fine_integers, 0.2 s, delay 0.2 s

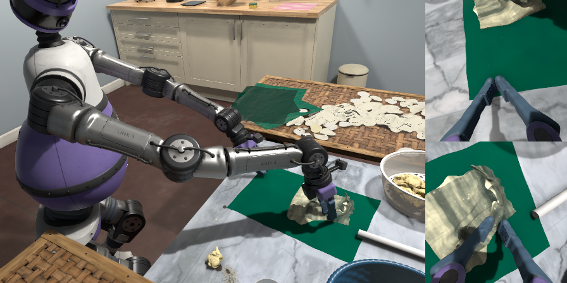R 707 -470 24, 32 -11 -94, -4 -99 10, 11. L 611 -221 17, 41 -46 -79, -75 -67 0, 0. Camera 260 -1043 687, 19 83 -52, 96 -26 -6
70721,-47006,2383,29940,-293,4990,1052,61080,-22132,1703,25040,-11234,8624,0

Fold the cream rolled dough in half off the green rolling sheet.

70790,-47013,2055,29934,-273,4982,0,61092,-22115,1604,25046,-11238,8616,0
